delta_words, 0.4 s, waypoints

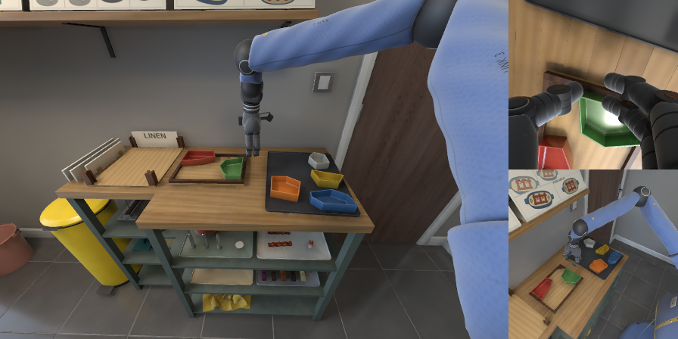R -14 377 708, -2 99 14, 15 14 -98, 24, tips 0 -24 177, 15 22 178, -15 22 178. Base. Head -11 34. Camera 479, 0 56 83, 100 0 0

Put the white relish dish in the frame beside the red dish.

R right 149 near 5 tipnear 1 open 1t500500500i500500500m500501500 B500500500 E500500
